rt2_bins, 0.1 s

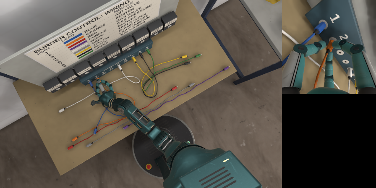R 581 154 41, 94 0 -33, 16 -87 47, 18, tips 0 -17 153, 15 9 153, -15 9 153. Base. Camera 269 62 1281, 11 -6 -99, -51 -86 0

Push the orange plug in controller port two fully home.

0 128 128 128 128 128 128 241 128 130 128 126 127 128 129 127 128 128 128 128
